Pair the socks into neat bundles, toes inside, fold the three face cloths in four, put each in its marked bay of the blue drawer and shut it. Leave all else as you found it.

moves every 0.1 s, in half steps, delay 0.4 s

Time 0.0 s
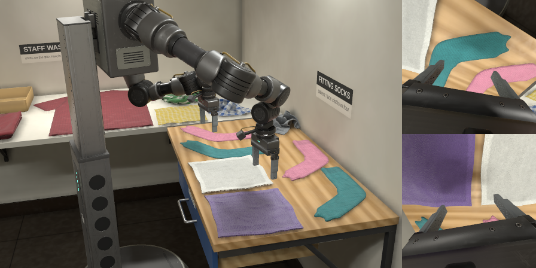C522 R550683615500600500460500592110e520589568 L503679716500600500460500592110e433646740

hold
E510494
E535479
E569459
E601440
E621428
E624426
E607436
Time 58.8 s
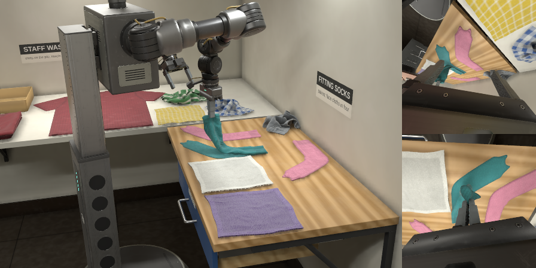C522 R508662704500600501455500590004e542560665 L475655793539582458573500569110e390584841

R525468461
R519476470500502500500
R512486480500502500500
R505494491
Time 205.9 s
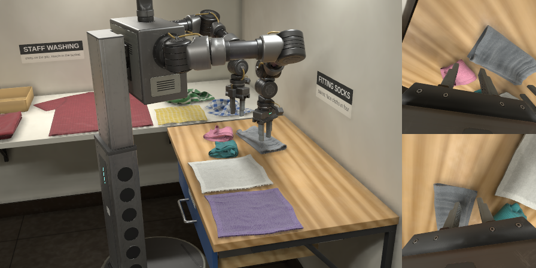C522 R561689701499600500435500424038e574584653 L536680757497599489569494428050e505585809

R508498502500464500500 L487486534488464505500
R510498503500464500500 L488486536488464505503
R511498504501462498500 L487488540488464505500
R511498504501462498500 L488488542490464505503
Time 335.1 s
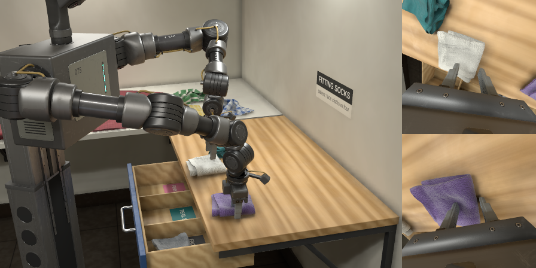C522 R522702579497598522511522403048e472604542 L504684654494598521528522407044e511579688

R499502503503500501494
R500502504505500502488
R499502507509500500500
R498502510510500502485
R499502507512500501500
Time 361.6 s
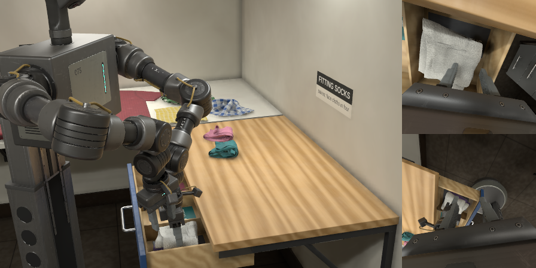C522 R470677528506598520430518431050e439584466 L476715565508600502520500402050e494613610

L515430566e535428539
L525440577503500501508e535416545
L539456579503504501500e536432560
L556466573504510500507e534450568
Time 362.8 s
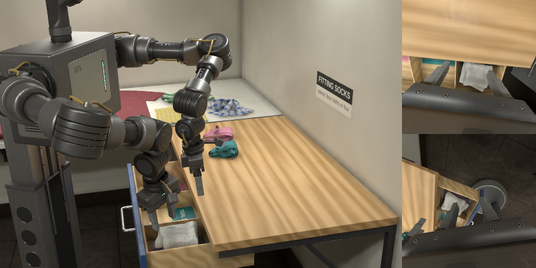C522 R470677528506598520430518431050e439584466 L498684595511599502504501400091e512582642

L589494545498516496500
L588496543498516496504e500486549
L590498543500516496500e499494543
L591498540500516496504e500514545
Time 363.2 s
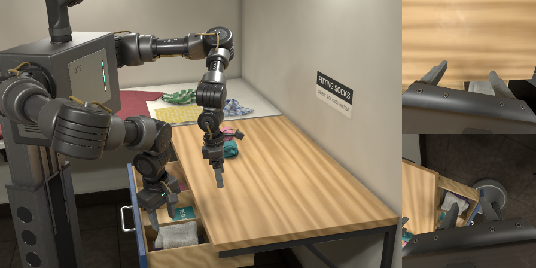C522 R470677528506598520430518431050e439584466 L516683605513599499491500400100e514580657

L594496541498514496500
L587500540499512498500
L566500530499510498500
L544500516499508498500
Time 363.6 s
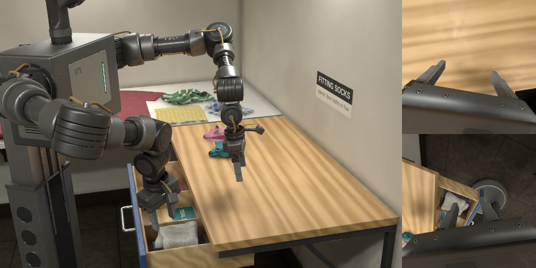C522 R470677528506598520430519432050e439584466 L534683613515599497479500402108e514580666

L519498506
hold
hold
L500500500
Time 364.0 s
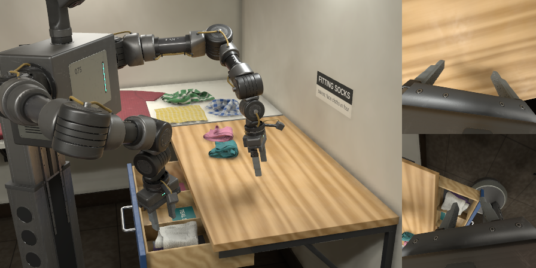C522 R470677529506598520430518431050e439584466 L550683620516599495471500404108e514581670

hold
B500500503
L500500500 B500500514
B500500530
R502498504 L501500506 B500500546
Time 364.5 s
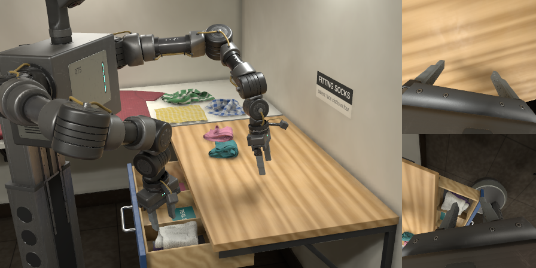C522 R470677528506598520430518431050e439584466 L551682621516598495470500405108e514581670

B500500557
R502500506 B500500566
R501500502 L499500503 B500500572
B500500575
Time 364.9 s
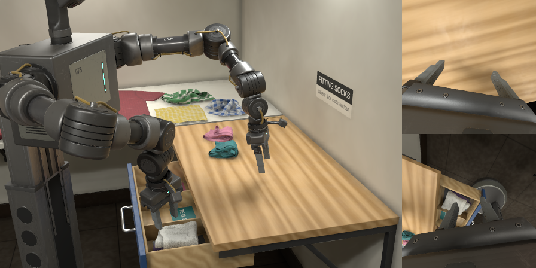C522 R474677533505598521433519428050e449584470 L550682630517598496476500403108e509581680

B500500571
B500500567
B500500559
B500500547
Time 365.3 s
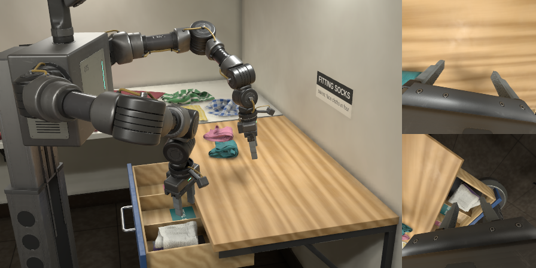C522 R487677553501598521449518416050e476584487 L542682663517599499495500400108e491581705

L500498496 B500500532
R498500496 B500500517
L502498494
R500500494 L502500494
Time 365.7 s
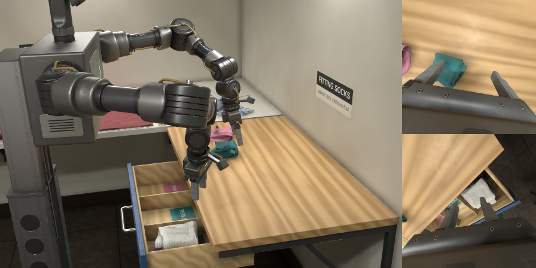C522 R495677573497598520465518408050e495584505 L529683692517598502514499401108e473581722

hold
R500500500
hold
hold
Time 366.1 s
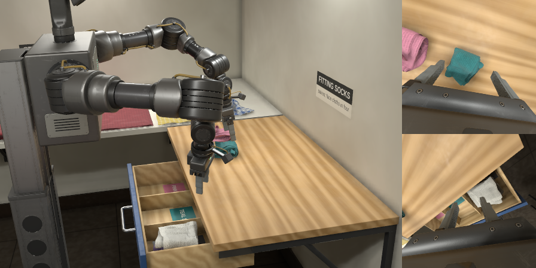C522 R496677578496598520470518406050e498584508 L525682698517598503518500402108e469581724

hold
hold
L498506500
L496512502
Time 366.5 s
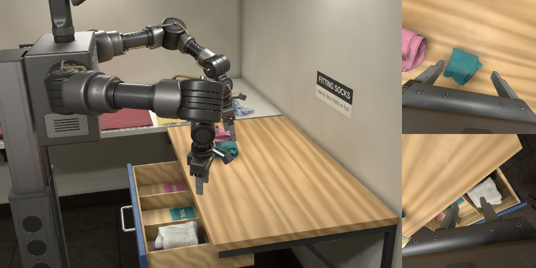C522 R496677578496598520470518407050e498584508 L525683698517598503518500402108e470581724

L494526502
L496536502
L496544502
L498544502
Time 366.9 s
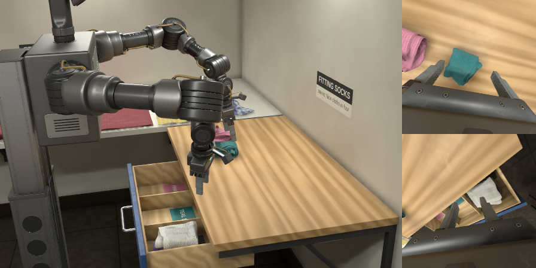C522 R496677578496598521470518407050e498584508 L525683698517599503518500402108e469582724

L500542500e500542498
L500542500e500546498
L500544500
L502542500
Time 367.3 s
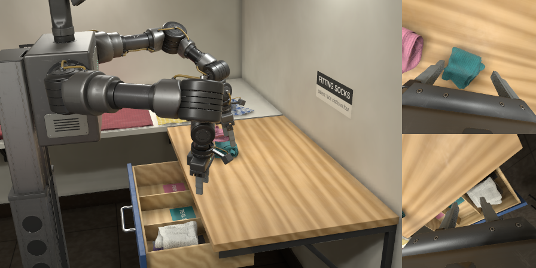C522 R496677578496598521470518407050e498584508 L524692698517599503518500402108e470588724

L504530500
L500520500
L500508500
hold
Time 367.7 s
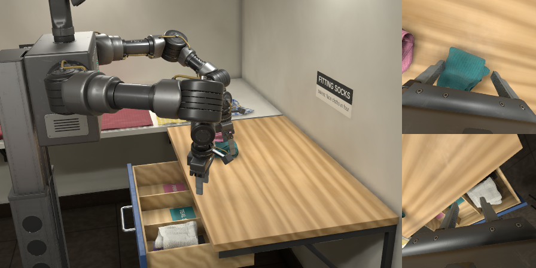C522 R496677578496598520470518407050e498584508 L524700698517599503518500402108e470596722

hold
hold
hold
L500500500500500500497
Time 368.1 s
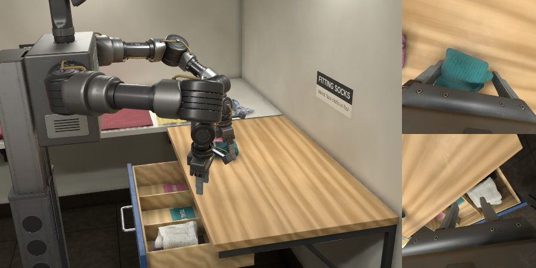C522 R496677578496598521470518407050e498584508 L525703698517598503518500402108e470598722

hold
L500500500500500500497
hold
L500500500500500500497
hold
L500500500500500500497
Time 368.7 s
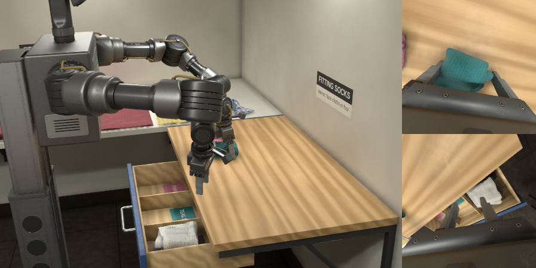C522 R496677578496598521470518407050e498584508 L525703698517598503518500402102e470598722

hold
L500500500500500500497
hold
L500500500500500500497
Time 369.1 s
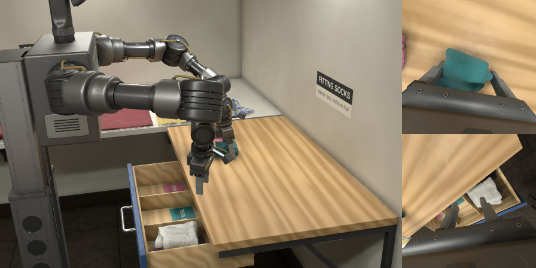C522 R496677578496598521470518407050e498584508 L525703698517599503518500402096e470598722

hold
L500500500500500500497
hold
L500500500500500500497
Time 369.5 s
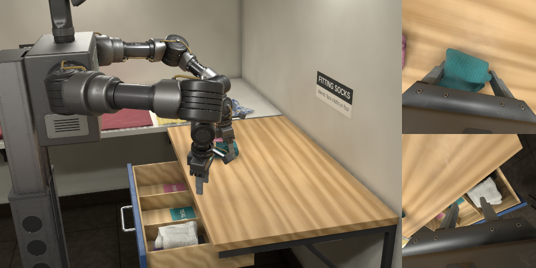C522 R496677578496598521470518407050e498584508 L525703698517599504518500402090e470598721

hold
L500500500500500500497
hold
L500500500498500500497
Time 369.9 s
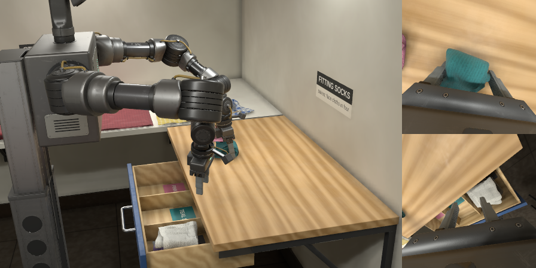C522 R496677578496598521470518407050e498584508 L525703698517599504518501402084e471598721

hold
L498500500500500500497
hold
L500502500500500500497
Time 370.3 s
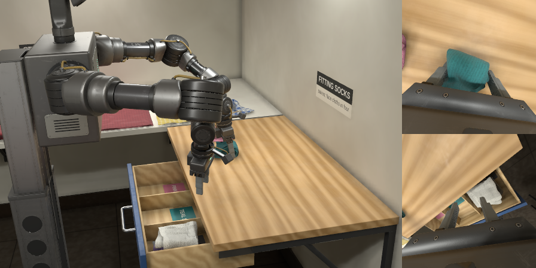C522 R496677578496598521470518407050e498584508 L525703698517599504518501402078e470598721

hold
L500500500500500500497
hold
hold
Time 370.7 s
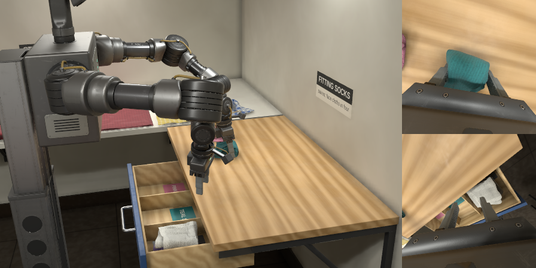C522 R496677578496598521470518407050e498584508 L525703698517599503518500402073e470598722

hold
L500500500500500498497
hold
L500500500500500500497
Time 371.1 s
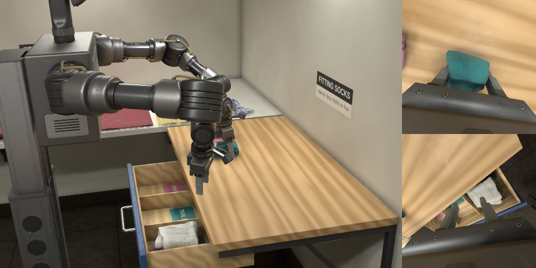C522 R496677578496598521470518407050e498584508 L525703698517599503518500402070e470598721

hold
L500502498500500500497
hold
L500500500498500500497
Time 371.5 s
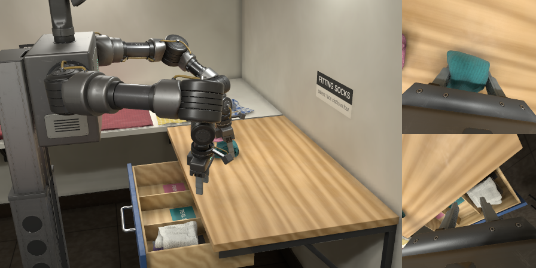C522 R496677578496598521470518407050e498584508 L525703699517598504518500402064e470598722

hold
hold
hold
hold
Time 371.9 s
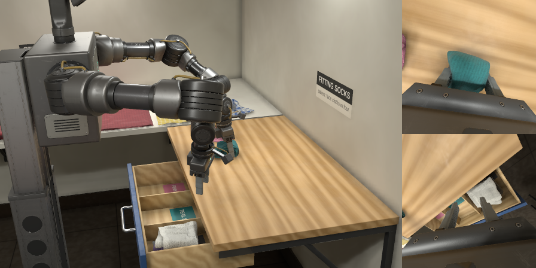C522 R496677578496598521470518407050e498584508 L525703698517598503518500402059e470598722

hold
L500502500500500500497
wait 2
L500500500500500500497
hold
L500502500500500500497
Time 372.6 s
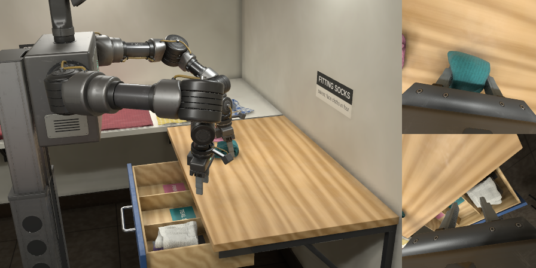C522 R496677578496598521470518407050e498584508 L525703698517598503518500402056e470598722

hold
L498500500500500500497
hold
L500500500500500500497
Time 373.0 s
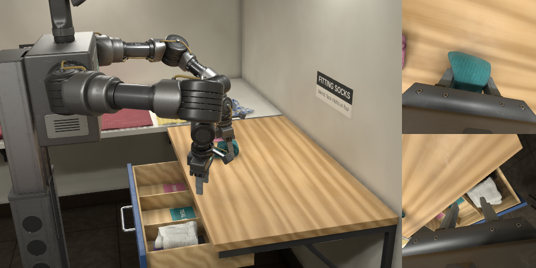C522 R496677578496598521470518407050e498584508 L525703698517599503518500402051e470598722

hold
L500500498500500500497
hold
L500502500500500500497
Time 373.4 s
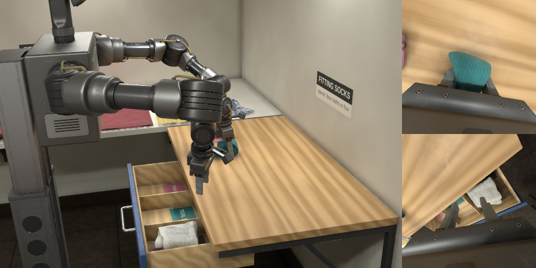C522 R496677578496598521470518407050e498584508 L525703699517599503518500402046e470598722

hold
L500500500500500500497
hold
hold
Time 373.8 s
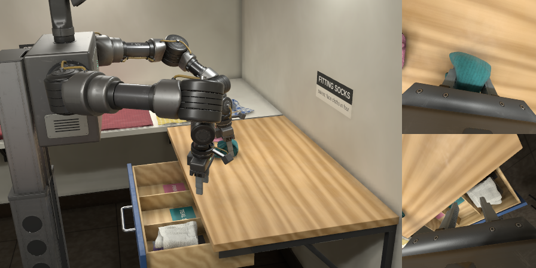C522 R496677578496598521470518407050e498584508 L525703698517599503518500402041e470598722

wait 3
L500496500
L500490500
L500476500
L498466500
L496460498
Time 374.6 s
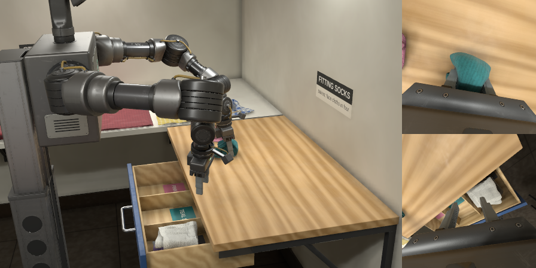C522 R496677578496598521470518407050e498584508 L525703698517599504518500402039e470598722

L494460496
L494460496
L492462494
L490462490
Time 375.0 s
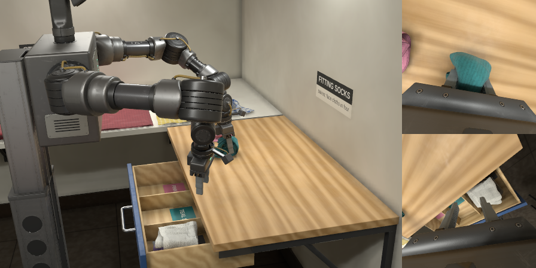C522 R496677578496598521470518407050e498584508 L524698698517598504518500402039e470594723

L488464488
L488466484
L488468484
L490476486
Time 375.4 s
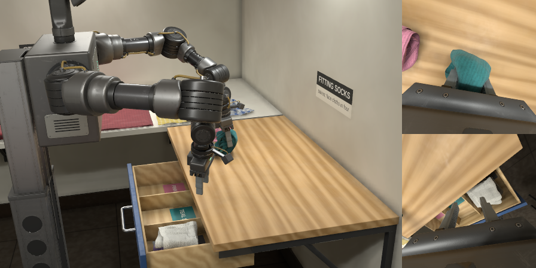C522 R496677578496598521470518407050e498584508 L523689697517598504518500402038e469588725

L492484492
hold
hold
L500500500
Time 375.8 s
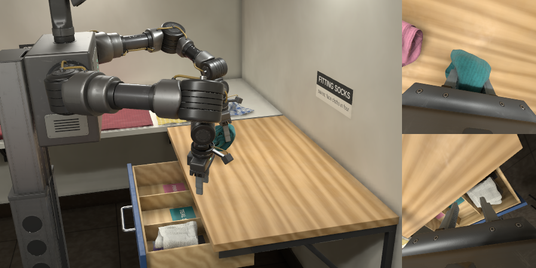C522 R496677578496598521470518407050e498584508 L521683694517598503518500402038e468584726

hold
hold
hold
hold
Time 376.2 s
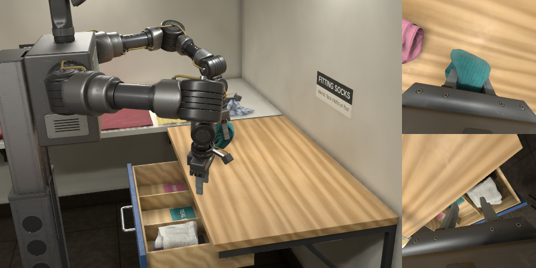C522 R496677578496598521470518407050e498584508 L520682693517599503518500402038e468584726

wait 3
L496498494
L492498488
L487500478e504496494
L481500467e506494490
L471500453e508494486
L465500443
L464498441
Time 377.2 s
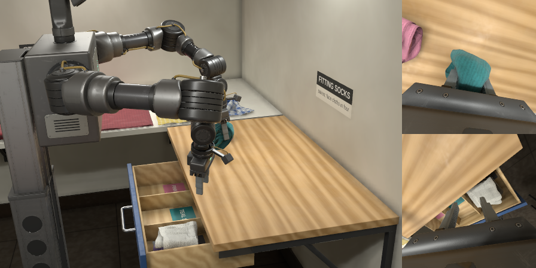C522 R496677578496598520470518407050e498584508 L519682692517599503518500402038e469583726

L462500441500498500500
L460502441
L458502441
L460502441
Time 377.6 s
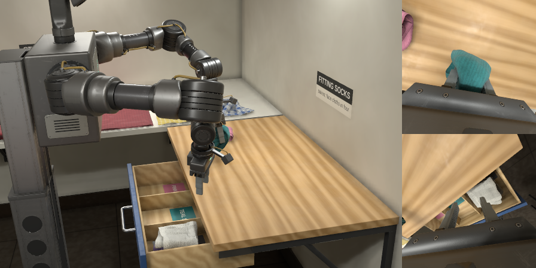C522 R496677578496598521470518407050e498584508 L513682682517598504518500402038e471583722

L458502441
L458502441
L456502443
L455504445
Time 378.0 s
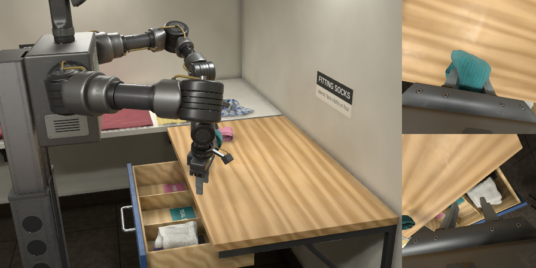C522 R496677578496598520470518407050e498584508 L505682670517598504519500402038e474584716

L453504445500498500500e521502447
L453504447
L453502447
L451506449
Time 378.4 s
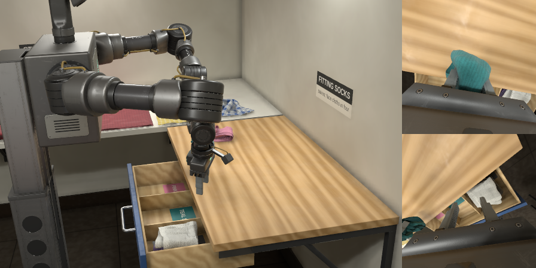C522 R496677578496598520470518407050e498584508 L497683658517598504519500402038e478586707

L451508449e518498432
L449514451500500498500e516492422
L451518455e512502426
L449524457500500498500e508522432
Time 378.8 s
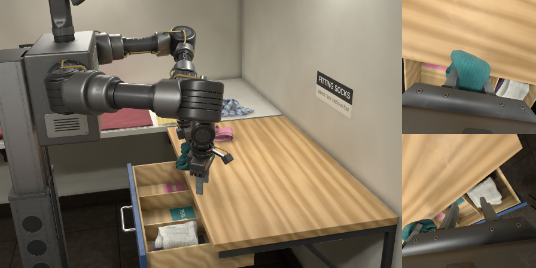C522 R496677578496598520470518407050e498584508 L487683647517598504520500402038e481587696

L451530459e502534432
L455534461500500498500
L457542463
L463550469500500498500
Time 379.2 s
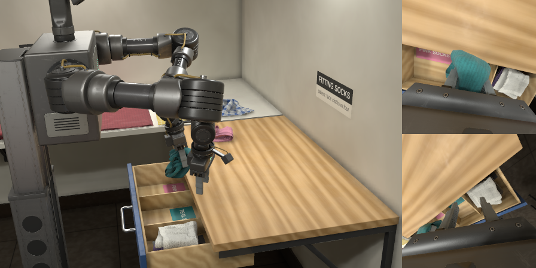C522 R496677578496598521470518407050e498584508 L477687638518598504520500402038e484588681

L471556475
L478564485500500498500
L488568492
L494570498500500498500e484568500
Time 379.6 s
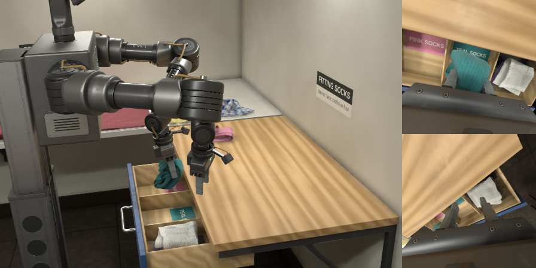C522 R496677578496598521470518407050e498584508 L468694630519598504520500402038e483597669

L496570498e482568504
L498570500500500498500e480568509
L500570500e476570515
L500570500500500498500e469578525
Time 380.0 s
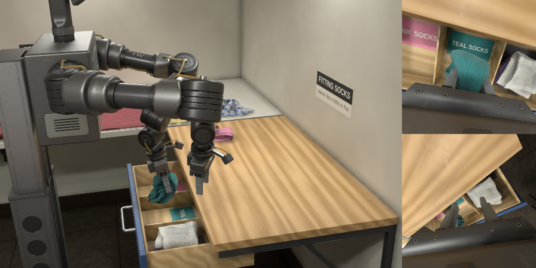C522 R496677578496598521470518407050e498584508 L464707627521598504520500402038e481610666

L502568500e469572527
L504558502e471560527
L506546502e473550525
L504532502
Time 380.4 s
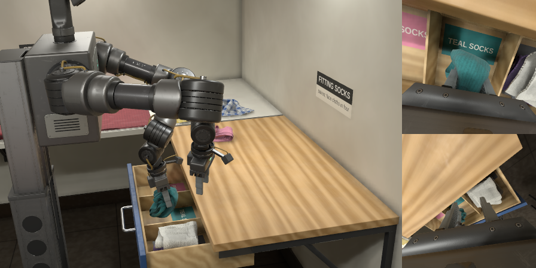C522 R496677578496598521470518407050e498584508 L464724626521598505520500402038e476624669

L502520500
hold
hold
L500500500
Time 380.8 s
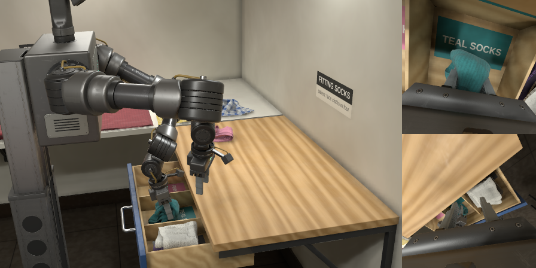C522 R496677578496598521470518407050e498584508 L465733627522597505520500402038e471635673

hold
L500500500
hold
hold
hold
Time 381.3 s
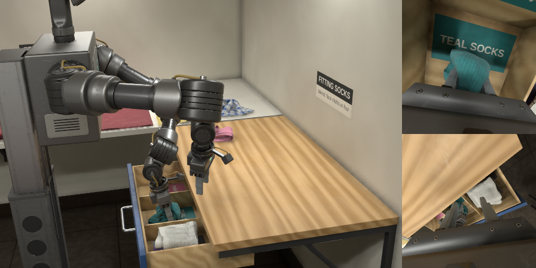C522 R496677578496598521470518407050e498584508 L465735627522597505520500402039e470635674

hold
L500500500500500500516
hold
hold
hold
L500500500500500500517
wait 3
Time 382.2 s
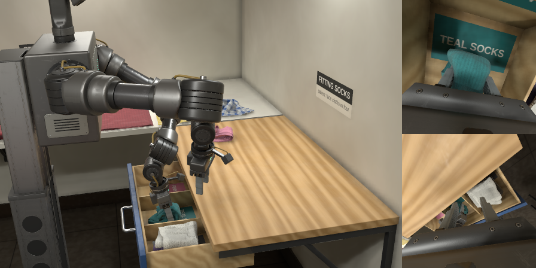C522 R496677578496598521470518407050e498584508 L465735627522597505520500402055e470635674

L500500500500500500518
hold
hold
hold
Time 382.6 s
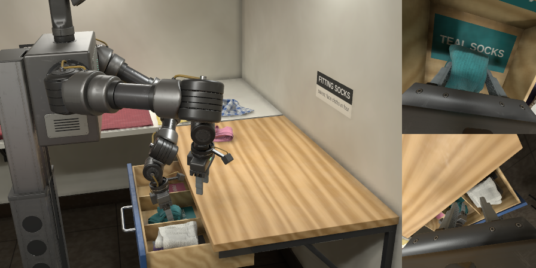C522 R496677578496598521470518407050e498584508 L465735627522597505520500402072e470635673

L498502500500500500518
hold
hold
hold
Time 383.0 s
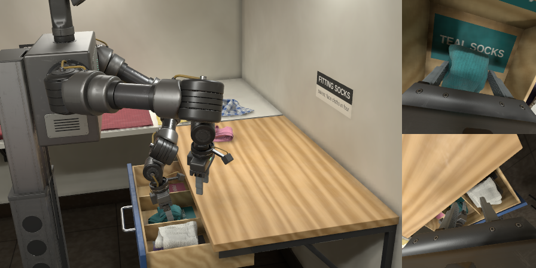C522 R496677578496598521470518407050e498584508 L465735627522597505520500402090e470635673

L500498500
L500490500
L500478500
L500458500
L500442502
